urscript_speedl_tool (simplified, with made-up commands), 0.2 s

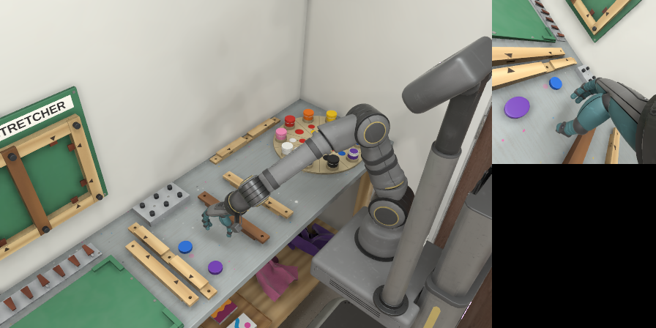R -86 943 811, 0 100 0, -88 0 47, 53, tips 12 7 104, 18 72 105, 3 72 105. Base. Camera 1019, -1 65 76, 100 1 0

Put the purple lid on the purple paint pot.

speedl(in_tool([0.193, -0.064, 0.086, 0.00, 0.00, 0.00]), a=5)
rq_move(86)
set_thumb([0.000, 0.000, 0.000])
set_index([0.000, 0.000, 0.000])
set_middle([0.000, 0.000, 0.000])
set_base([0.000, 0.000, 0.00])
